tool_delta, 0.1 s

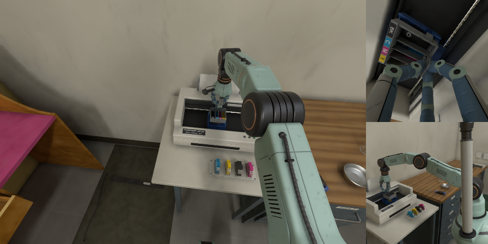R 178 596 587, 0 100 -1, 12 1 99, 0, tips 0 -9 146, 5 4 145, -5 4 145. Base. Camera 751, 0 78 63, 100 0 0

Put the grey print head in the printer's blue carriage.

R500501511499500499543t500530477i466479464m534478463
